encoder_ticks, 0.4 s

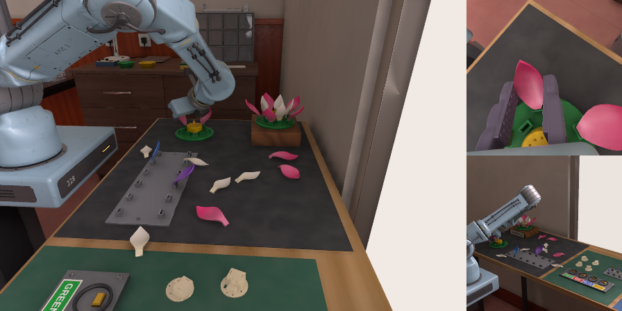R joints 25 62 59 113 -19 57 54, 404 223 46, -57 53 -63, 66 75 3, 27. Torso joints 428. Camera 609 -618 324, -6 90 -44, 100 7 0
2330,2749,2720,3338,1829,2692,2666,27,428

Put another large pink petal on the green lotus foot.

2328,2748,2722,3330,1823,2695,2669,37,427
